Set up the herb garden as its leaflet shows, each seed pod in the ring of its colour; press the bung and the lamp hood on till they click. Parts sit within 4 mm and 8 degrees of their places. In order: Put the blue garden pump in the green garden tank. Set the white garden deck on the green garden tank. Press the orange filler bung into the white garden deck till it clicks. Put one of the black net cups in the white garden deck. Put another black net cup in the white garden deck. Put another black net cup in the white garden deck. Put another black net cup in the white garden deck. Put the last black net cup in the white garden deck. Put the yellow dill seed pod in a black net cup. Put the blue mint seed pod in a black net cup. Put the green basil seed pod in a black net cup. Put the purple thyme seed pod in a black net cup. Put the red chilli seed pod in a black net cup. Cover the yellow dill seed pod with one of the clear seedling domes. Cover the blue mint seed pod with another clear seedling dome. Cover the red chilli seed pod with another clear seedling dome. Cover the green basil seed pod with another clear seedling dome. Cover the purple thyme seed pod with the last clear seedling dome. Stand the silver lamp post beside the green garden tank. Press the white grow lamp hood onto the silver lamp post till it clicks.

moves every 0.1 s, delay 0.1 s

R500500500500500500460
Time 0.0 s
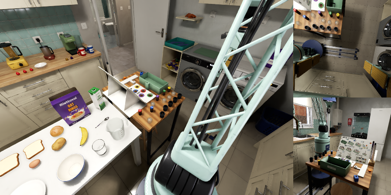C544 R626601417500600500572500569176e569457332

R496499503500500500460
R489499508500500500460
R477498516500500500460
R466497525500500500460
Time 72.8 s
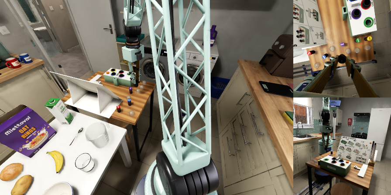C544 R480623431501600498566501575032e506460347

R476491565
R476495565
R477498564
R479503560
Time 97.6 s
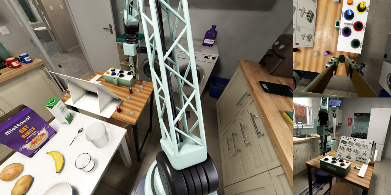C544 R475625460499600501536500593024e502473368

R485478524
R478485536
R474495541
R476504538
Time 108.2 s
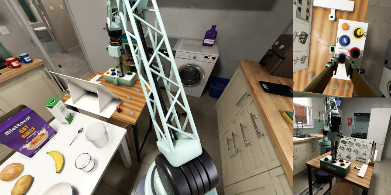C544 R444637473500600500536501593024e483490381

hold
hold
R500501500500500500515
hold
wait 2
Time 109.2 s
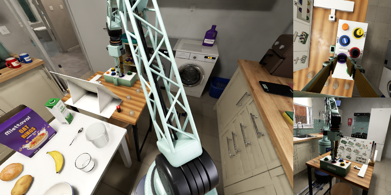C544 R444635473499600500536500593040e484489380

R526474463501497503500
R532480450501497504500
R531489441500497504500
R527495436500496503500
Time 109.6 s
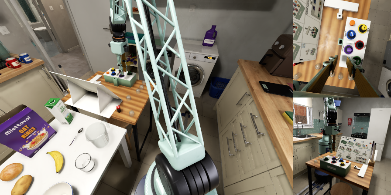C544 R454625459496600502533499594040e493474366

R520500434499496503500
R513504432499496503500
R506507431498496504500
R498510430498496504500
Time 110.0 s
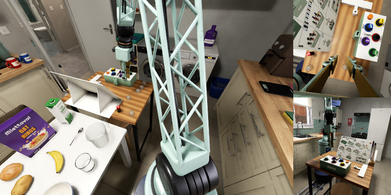C544 R463624431489599505528498596040e502460346

R491513433498496504500
R484516435498496503500
R481519441498497503500
R480521448498497503500
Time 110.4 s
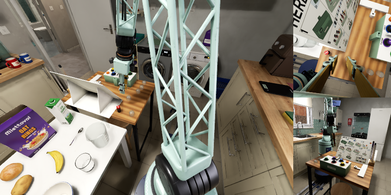C544 R459630403484598506523498597040e503453331

R483522462497497503500
R487523475
R492522487497499502500
R496516495
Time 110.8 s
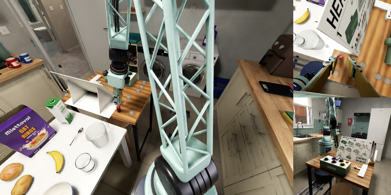C544 R453639385481598505520498598040e497454329

R499509499
R500504500
hold
hold
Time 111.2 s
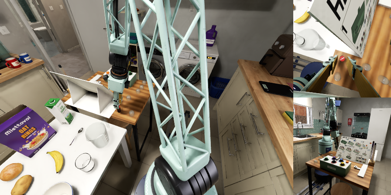C544 R452644384480598504519500598040e495456334

hold
R499507501
R499514501
R499515501
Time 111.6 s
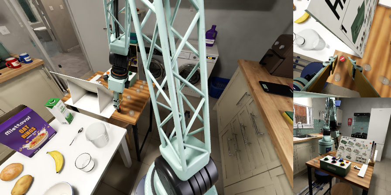C544 R451644384479598504519500598040e494456335

R500510499
R500505500
hold
hold
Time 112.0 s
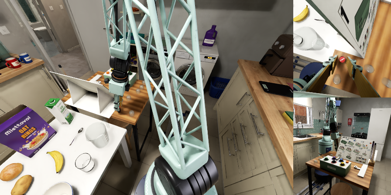C544 R451650384479598503519501598040e492459339

hold
R500500500500500500481
hold
hold
hold
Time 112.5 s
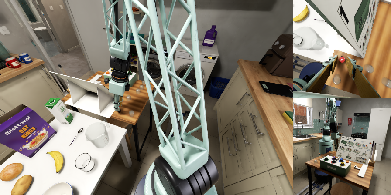C544 R451649384479598503519501598039e492459339

hold
hold
R500499500
R500492500
R500482501
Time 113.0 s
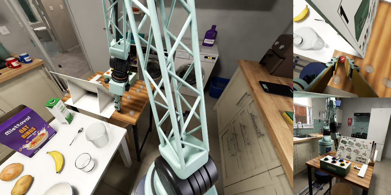C544 R451649384479598503519501598024e492459339

R503469505500499500500
R507461513500498500500
R515458528500496500500
R520462544499494500500
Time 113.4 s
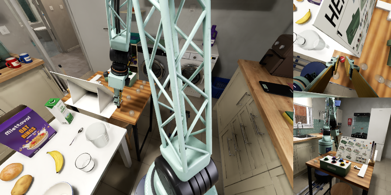C544 R453637387479598504518500598024e499453330

R522470556499493499500
R520476560500493499500
R516481563501492499500
R512484565502491499500
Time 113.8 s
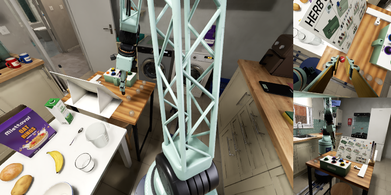C544 R461623408478598500508502600024e507453333

R506488567502491499500
R501490567502491500500
R494492567502491500500
R489495568502491500500
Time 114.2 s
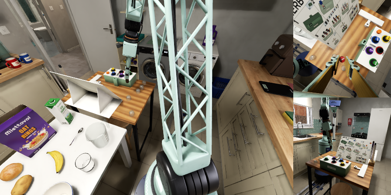C544 R465616436479598497494502600024e507461349

R482498566502492500500
R477500564503492501500
R471502562503492502500
R469505558503492502500
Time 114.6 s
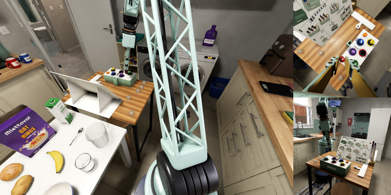C544 R459614463481598493481503598024e502474369

R469510551502493502500
R471512542503494502500
R477517530503496502500
R484520518503498502500
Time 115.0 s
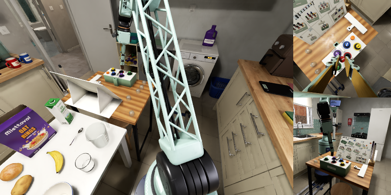C544 R447616485481598491470503595024e494492387

R492518508502499502500
R497512502
R500506500
hold
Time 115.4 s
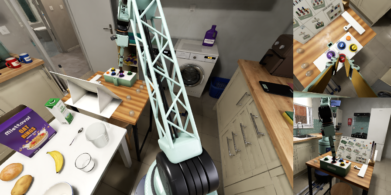C544 R442623490480598492467501595024e492497392

hold
hold
R500502501
R500503501
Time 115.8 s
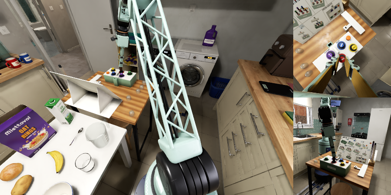C544 R442624490480598493467500595024e492497391

R500504500
R500505500
R500506500
R500507500
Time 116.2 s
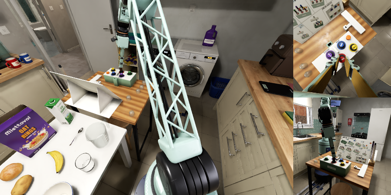C544 R442626490480598493467500595024e492498392

R500510500
R500514500
R500516500
R500515500501500500500
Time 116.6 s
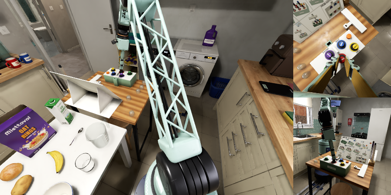C544 R443631490480598492467501595024e491499393

R500513500
R500511500
R500507500
R500505500
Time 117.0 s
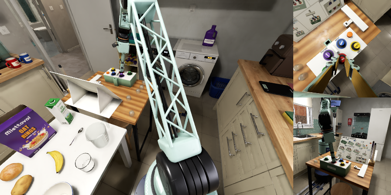C544 R443636490480598493467500595024e491501395

hold
hold
R500501500500500500515
hold
hold
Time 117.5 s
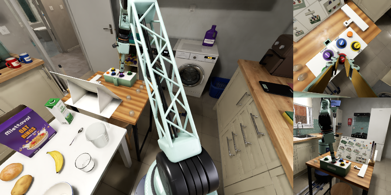C544 R443637490480598493467500595024e491502395

hold
hold
hold
R500498500
R500492500
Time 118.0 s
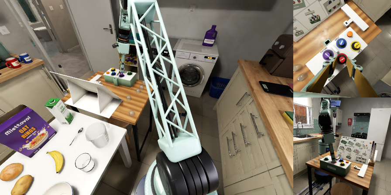C544 R443637490480598493467500595040e491502395

R501484499
R510476496500500499500
R521474492500500497500
R539482486501500496500
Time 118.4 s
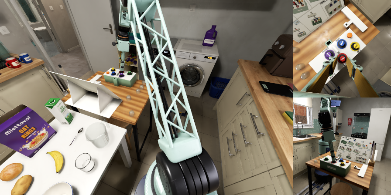C544 R444631489480598494468500595040e492498392

R552494480502500494500
R561504477502500493500
R562510476501500493500
R561518478501500492500
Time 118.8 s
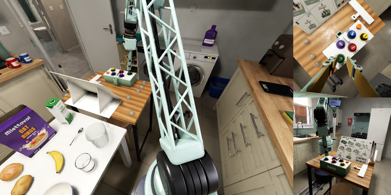C544 R464627482487599497468499595040e501487384

R557522479501500492500
R548526481501500492500
R539528485501500493500
R525529490
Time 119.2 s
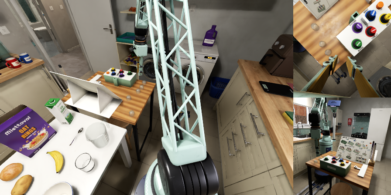C544 R488636472495600500468499595040e509481379

R514527495499499496500
R505521498
R500513500500500498500
R500506500
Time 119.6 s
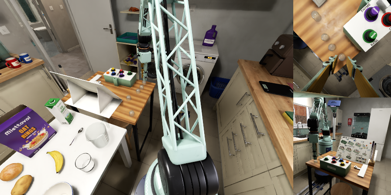C544 R496647469499600499467500594040e511484383

hold
hold
hold
R500506500500500500512
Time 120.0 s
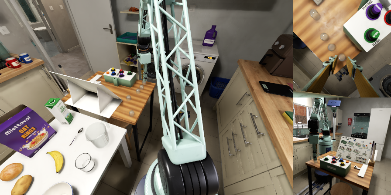C544 R496648469500600500467500595040e510485383

R500513500
R500520500
R500520500
R500516500
